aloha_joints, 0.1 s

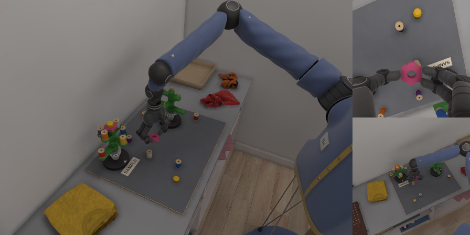R joints 114 30 -121 99 -67 17 106, 808 -173 139, 1 2 -100, 64 77 2, 43, tips 0 -34 159, 15 32 161, -15 31 161. Torso joints 625. Base. Camera 595 651 987, 10 -75 -65, -98 -17 4
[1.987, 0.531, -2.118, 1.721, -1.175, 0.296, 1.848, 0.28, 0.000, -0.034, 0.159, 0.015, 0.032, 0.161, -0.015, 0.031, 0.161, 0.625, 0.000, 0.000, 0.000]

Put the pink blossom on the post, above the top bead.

[2.044, 0.586, -2.141, 1.735, -1.209, 0.331, 1.749, 0.19, 0.000, -0.024, 0.155, 0.015, 0.024, 0.158, -0.015, 0.024, 0.157, 0.624, 0.000, 0.000, 0.000]
